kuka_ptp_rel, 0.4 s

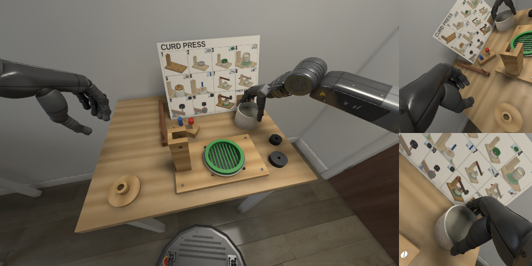R joints 105 48 -91 97 -103 55 -153, 604 -171 69, 5 3 -100, 89 45 6, 96, tips 15 -11 123, 21 104 125, 4 102 125, -13 97 121, -28 98 106. L joints 122 75 -64 133 102 -93 45, 350 248 229, 0 0 -100, -95 30 0, 28, tips 15 -25 124, 21 -68 125, 4 -69 125, -12 -69 121, -28 -71 109. Torso joints 175. Base. Head 4 40. Camera 164 7 431, 64 5 -77, 7 -100 -1

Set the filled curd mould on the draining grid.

R: PTP_REL {A1 0.41, A2 0.00, A3 0.21, A4 0.16, A5 0.28, A6 0.48, A7 0.06}
R: GRIP(83.0)
R: SET_thumb({thumb_x 0.1, thumb_y 2.1, thumb_z 0.4})
R: SET_index({index_x 0.2, index_y -3.8, index_z -1.0})
R: SET_middle({middle_x -0.1, middle_y -4.1, middle_z -0.5})
R: SET_ring({ring_x -0.1, ring_y -2.8, ring_z 0.8})
R: SET_little({little_x 0.0, little_y -2.8, little_z 0.9})
L: PTP_REL {A1 0.04, A2 0.02, A3 0.04, A4 0.04, A5 0.05, A6 -0.03, A7 0.03}
L: GRIP(28.6)
